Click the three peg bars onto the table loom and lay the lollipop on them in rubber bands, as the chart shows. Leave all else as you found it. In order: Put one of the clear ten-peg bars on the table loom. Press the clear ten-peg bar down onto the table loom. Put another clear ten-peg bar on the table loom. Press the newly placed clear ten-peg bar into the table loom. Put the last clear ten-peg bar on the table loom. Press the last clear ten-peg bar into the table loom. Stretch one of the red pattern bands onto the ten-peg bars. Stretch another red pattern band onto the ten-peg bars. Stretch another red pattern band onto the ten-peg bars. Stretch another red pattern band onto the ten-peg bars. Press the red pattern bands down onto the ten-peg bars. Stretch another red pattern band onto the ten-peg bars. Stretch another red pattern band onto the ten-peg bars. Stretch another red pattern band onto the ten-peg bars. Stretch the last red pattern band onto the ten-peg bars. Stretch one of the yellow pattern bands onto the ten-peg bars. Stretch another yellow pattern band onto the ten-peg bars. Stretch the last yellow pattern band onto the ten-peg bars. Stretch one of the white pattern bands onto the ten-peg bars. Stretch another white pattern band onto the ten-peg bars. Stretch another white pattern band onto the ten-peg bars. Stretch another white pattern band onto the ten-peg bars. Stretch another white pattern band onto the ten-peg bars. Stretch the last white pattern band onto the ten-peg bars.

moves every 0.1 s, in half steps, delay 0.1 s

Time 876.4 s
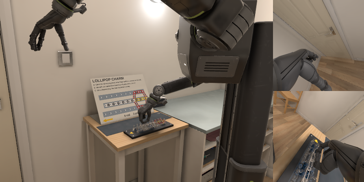C514 R512607502500600500409500458000t517535591i520544593m506538553r491536547l481535543e601536515 L429503412500600500600500492080t513510603i518411604m503411605r489410602l476412586e487451342

R502502492500528502500t499507496i499492495
R502504494500518500500t500507496
R502504494500510500500
R504504494t499506496
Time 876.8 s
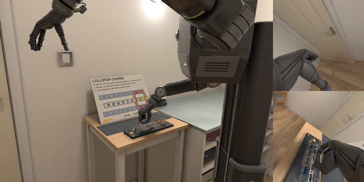C514 R512607501500600500404500473000t516535591i519544593m506538553r491536547l481535543e604540505 L429503412500600500600500492080t513510603i518411604m503411605r489410602l476412586e487451342

Rt499507496
hold
hold
hold
hold
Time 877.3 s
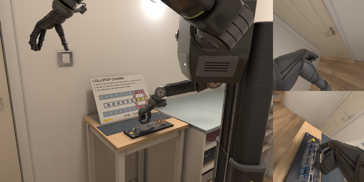C514 R512608501500600500403500475000t517535591i519543592m506538553r491536547l481535543e604541504 L429503412500600500600500492080t513510603i518411604m503411605r489410602l476412586e487451342

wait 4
R502498496500496500500
R502496498500494500500
R500492498500492500500
R498492496500488500500
R496492490500480500500i498494496
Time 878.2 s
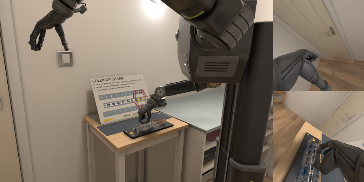C514 R512607502500600500404500473000t517535591i519543593m506538553r491536547l481535543e604540506 L429503412500600500600500492080t513510603i518411604m503411605r489410602l476412586e487451342

R494496486500472500500t499506497l501500501
R492498482500466500500t499507497e473490544
R488498480500464500500t500507496i500493495e467492545
R488498480500466500500i500492495e465492541
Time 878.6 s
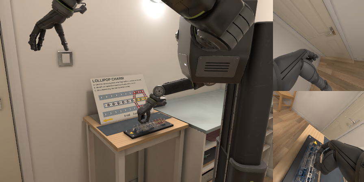C514 R510607499500600500408500460000t515535591i518544593m506538553r491536547l482535543e601538512 L429503412500600500600500492080t513510603i518411604m503411605r489410602l476412586e487451342

R488498482500470500500
R492500486500480500500i497493495l500500499
hold
hold
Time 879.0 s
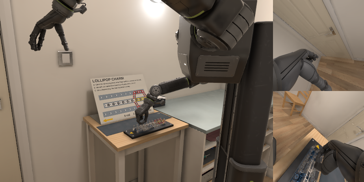C514 R508607497500600501417500445000t514535591i516543593m506538553r491536547l482535543e596537518 L429503412500600500600500492080t513510603i518411604m503411605r489410602l476412586e487451342

hold
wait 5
R502492498
R502484498
R502476498
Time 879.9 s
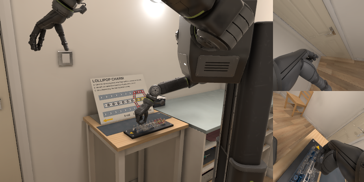C514 R508607496500600500418500443000t514535591i516543593m506538553r491536547l481535542e595537518 L429503412500600500600500492080t513510603i518411604m503411605r489410602l476412586e487451342

R502472500
R502474500
R502480498
R500488498
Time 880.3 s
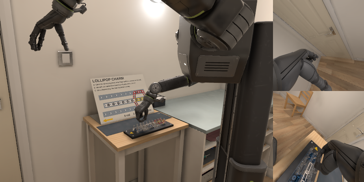C514 R508603496500600500418500443000t514535591i516543593m506538553r491536547l481535542e596536519 L429503412500600500600500492080t513510603i518411604m503411605r489410602l476412586e487451342

hold
hold
hold
hold
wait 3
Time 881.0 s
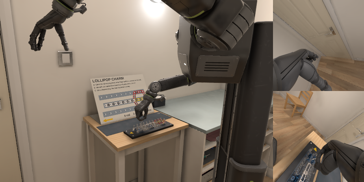C514 R508601496500600500418500443000t514535591i516543593m506538553r491536547l481535542e596535520 L429503412500600500600500492080t513510603i518411604m503411605r489410602l476412586e487451342

hold
R498498508498498500500
R490498522
R479498544496500498500
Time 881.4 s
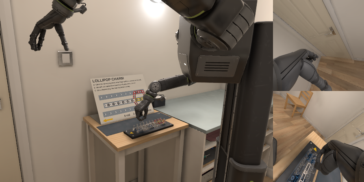C514 R508601497500600500418500443000t514535591i516543593m506538553r491536547l481535542e596535520 L429503412500600500600500492080t513510603i518411604m503411605r489410602l476412586e487451342

R469498564494500496500
R465498573494500494500
R467498571494500496500
R473500556
